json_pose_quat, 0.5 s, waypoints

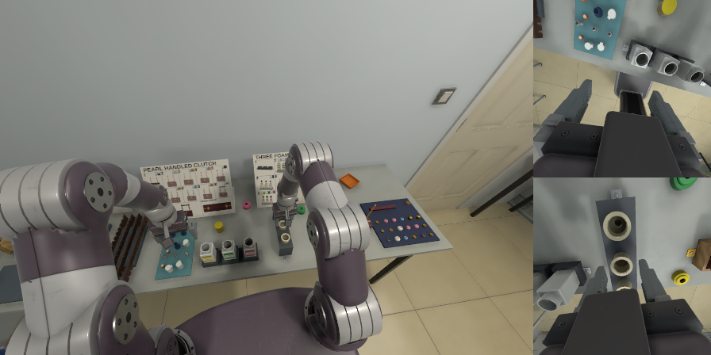R 451 -204 139, 1 0 -100, -2 -100 0, 53. L 392 196 283, 0 0 -100, 0 -100 0, 94. Base. Camera 21 -19 910, 67 -17 -73, -24 -97 0
{"right": {"position": [0.451, -0.204, 0.139], "rotation": [0.000, -1.000, 0.009, -0.003], "gripper": 0.053}, "left": {"position": [0.392, 0.196, 0.283], "rotation": [0.000, 1.000, 0.000, -0.001], "gripper": 0.094}, "base": [0.000, 0.000, 0.000]}

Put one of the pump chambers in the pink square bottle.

{"right": {"position": [0.450, -0.203, 0.122], "rotation": [0.000, -1.000, 0.009, -0.004]}, "left": {"position": [0.393, 0.195, 0.283]}}
